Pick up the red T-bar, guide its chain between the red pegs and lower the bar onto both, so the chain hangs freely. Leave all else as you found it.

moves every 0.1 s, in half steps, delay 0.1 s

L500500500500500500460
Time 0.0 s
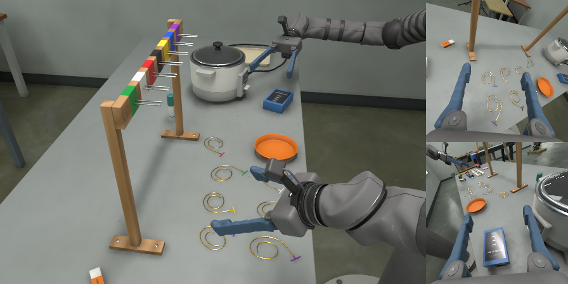C536 R552633537451532419416508554124e663609563 L517623378437552558555477581124e606549284

L500504512500500500460
L500508529498500501460
L498514559497500502460
L496522589494500502460
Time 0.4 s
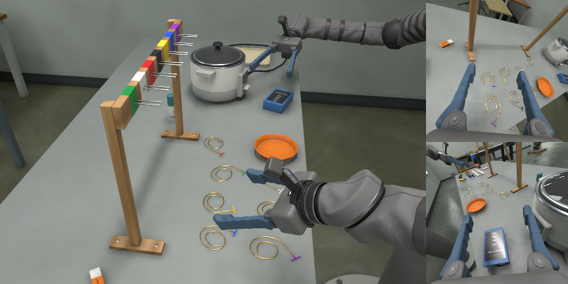C536 R552633537451533419416508554124e663609563 L517623380437552557555477581089e605550284

L495530613492498503461
L494534630492498503500
L497536641491498504500
L495536646491500504500e418696594
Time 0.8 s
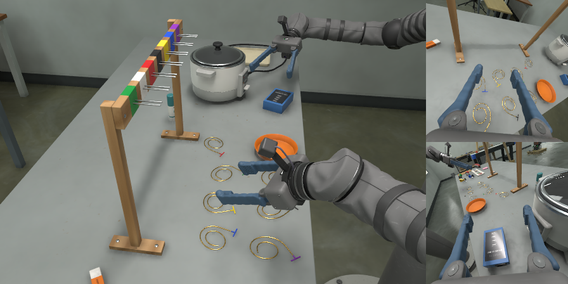C536 R552633537451533419416508554124e663609563 L516628397435553555554481582057e596569287

L498536650491500504500
L496536651489500505500
L497536653489498505500
L497536653491498504500
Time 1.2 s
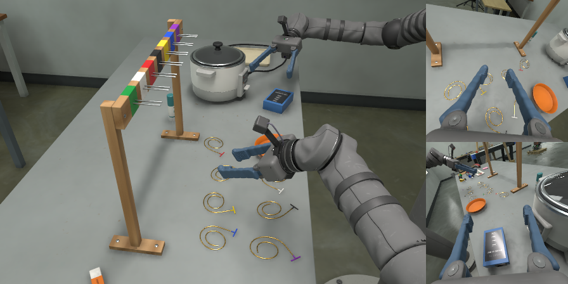C536 R552633537451533419416508554124e663609563 L515633416435554553555485583045e584598302

L496538651491498504500
L495540649492498503500
L491546647491500504500
L489556644491500504500
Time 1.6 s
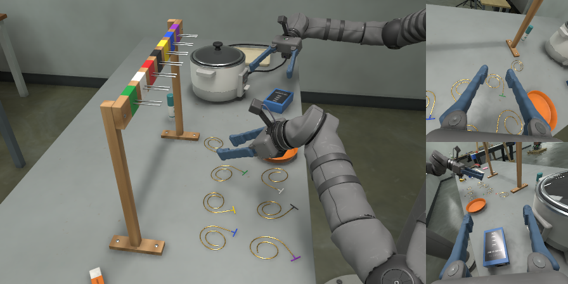C536 R552633537451533419416508554124e663609563 L515639439433556549554491584045e574617326

L485566627490500507500
L481576606490498507500
L480574575492498505500
L480564546492498503500
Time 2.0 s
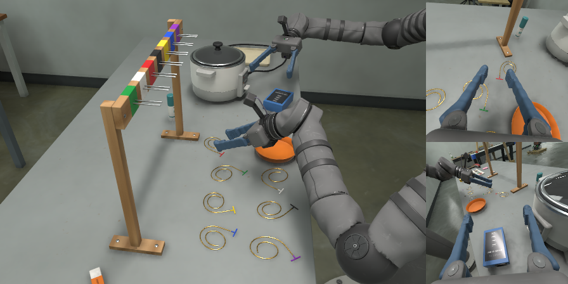C536 R552633537451533419416508554124e663609563 L512650462431557546554497584045e571625349

L486544523
L491526508498500501500
hold
hold
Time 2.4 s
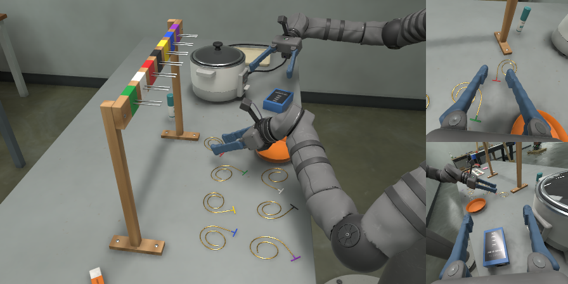C536 R552633537451533419416508554124e663609563 L510656466430557544553500585045e571628356

hold
hold
L500502500
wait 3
L500500500500500500464
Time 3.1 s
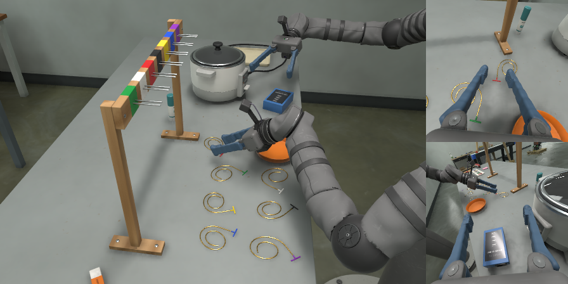C536 R552633537451532419416508554124e663609563 L510657466430557544553500585045e571628356

L498504501
L498506504
L498510504
L499510506
L499512506
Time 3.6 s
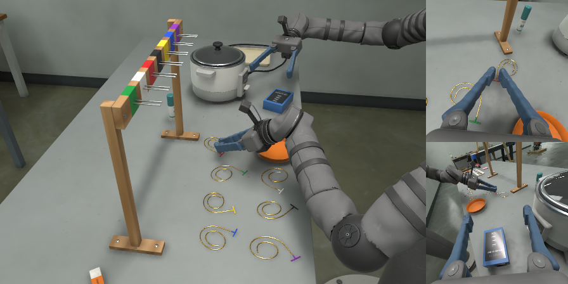C536 R552633537451532419416508554124e663609563 L509658466430557544553500585008e571628356

L499512506
L497512507
L498512504
L498512504
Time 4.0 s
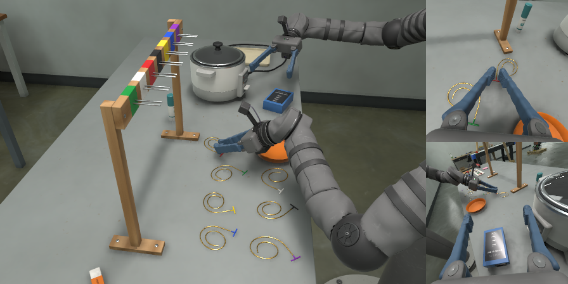C536 R552633537451532419416508554124e663609563 L509659467430557544553500585008e572628357

L499512503
L501512502
hold
L500508500
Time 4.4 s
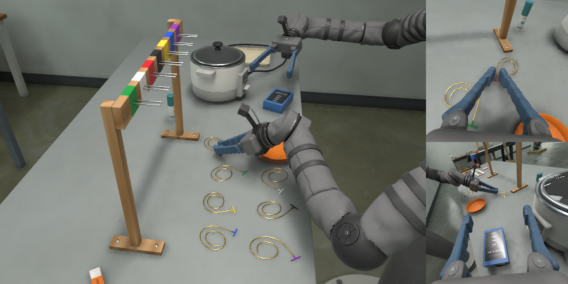C536 R552633537451532419416508554124e663609563 L509661468430557544553500585008e572629357

hold
L499506498
L499506498
L500500500
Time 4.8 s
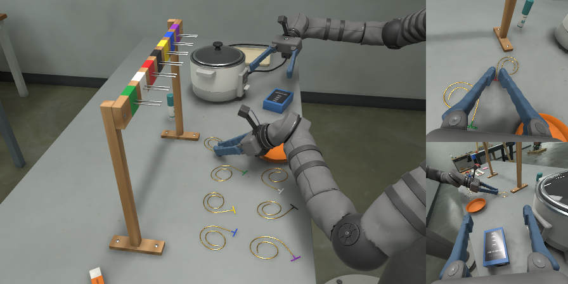C536 R552633537451532419416508554124e663609563 L509662468430557544553500585008e572629357

hold
hold
hold
hold
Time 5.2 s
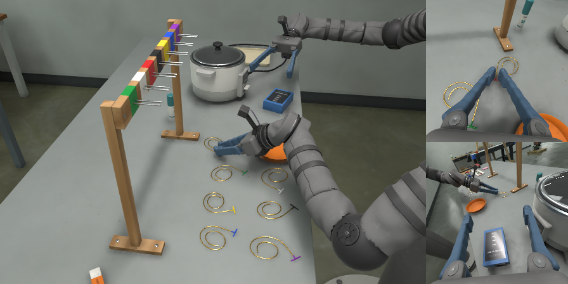C536 R552633537451532419416508554124e663609563 L509662468430557544553500585008e572629358

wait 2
L502502499
L503502498
L505502497
L505502497
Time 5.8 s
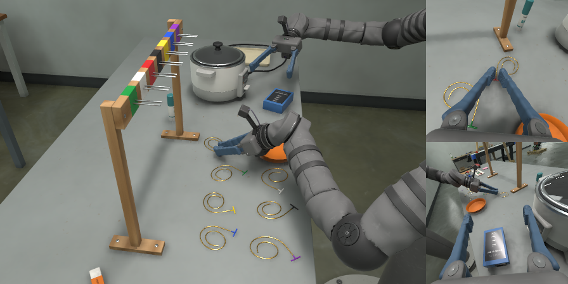C536 R552633537451532419416508554124e663609563 L509662468430557544553500585008e572629357

hold
hold
hold
hold
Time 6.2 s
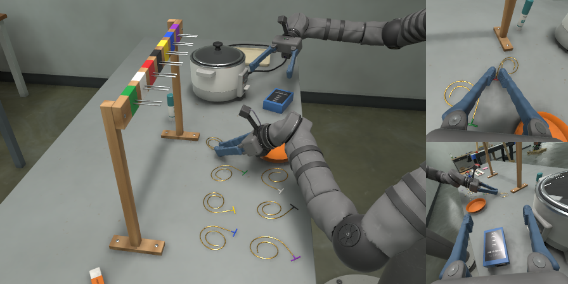C536 R552633537451532419416508554124e663609563 L510662468430557544553500585008e572629357

hold
L501502497500498500495
hold
hold
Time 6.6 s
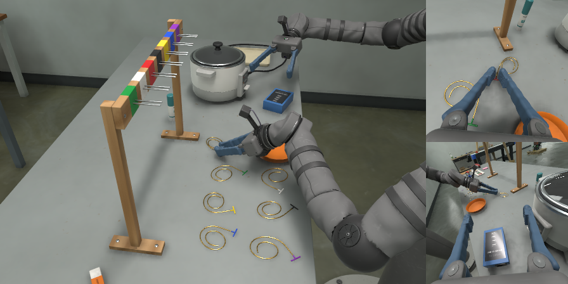C536 R552633537451532419416508554124e663609563 L510662468430557544553500585008e572629357

hold
hold
hold
L500488500
L500472500
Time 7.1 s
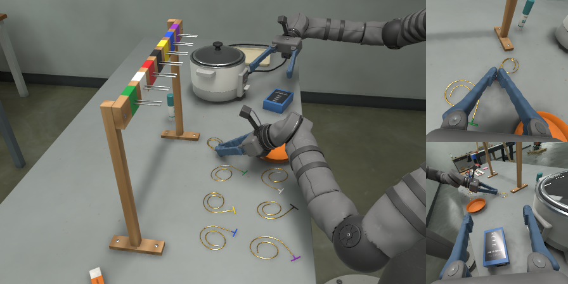C536 R552633537451532419416508554124e663609563 L510662467430557543553500585001e573629357

L498444497500498500500
L497420495500494500500
L495394489500492500500
L496372486500488500500
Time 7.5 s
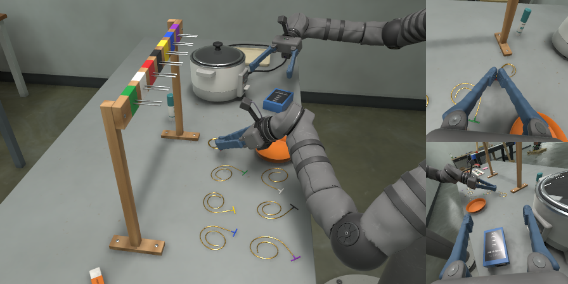C536 R552633537451532419416508554124e663609563 L510654467429557542551500586001e571628357

L495356484500488500500
L493350483500486500500
L492346481498486501500
L492344481498484501500e472476564
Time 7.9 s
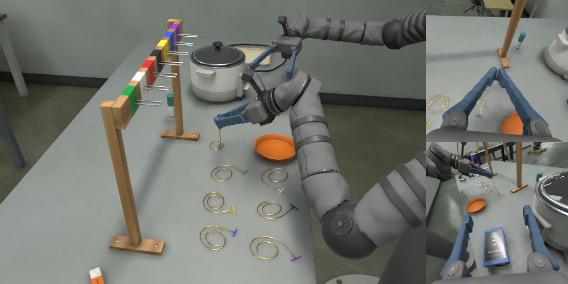C536 R552633537451532419416508554124e663609563 L509633464427556538546500589001e567625360

L493342483498484501500e473474575
L495344482500484500500e474470584
L493346478500484500500e474466589
L491346472500484500500e476460592
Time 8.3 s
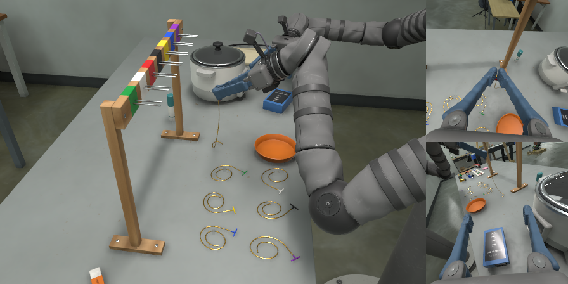C536 R552633537451532419416508554124e663609563 L508612462424556533540500592001e563621370

L485352459498484501500e479460588
L481362445498482501500
L477382429499482503500
L473402419499484503500
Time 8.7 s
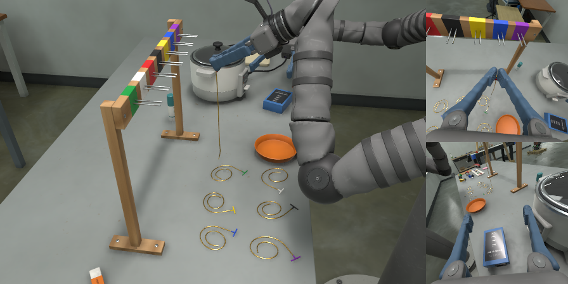C536 R552633537451533419416508554124e663609563 L506589456422556527532500595001e559615383

L471426409501484502500
L468444404500486500500
L468462399500486500500
L467476395498486501500
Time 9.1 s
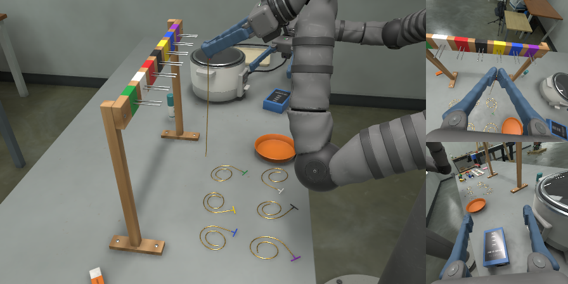C536 R552633537451532419416508554124e663609563 L502575443420556521525500597001e558612388

L465486392498486501500
L467490395498488501500
L472494413
L478496433500494500500
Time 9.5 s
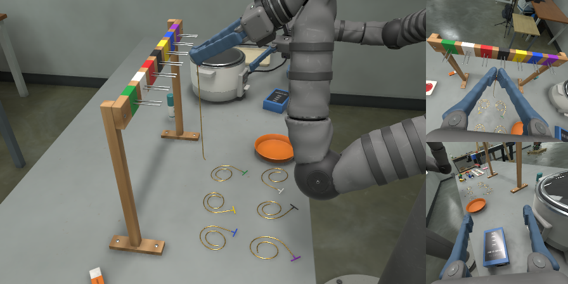C536 R552633537451532419416508554124e663609563 L496572425418556515518500598001e557612383

L487498458500494500500
hold
hold
hold
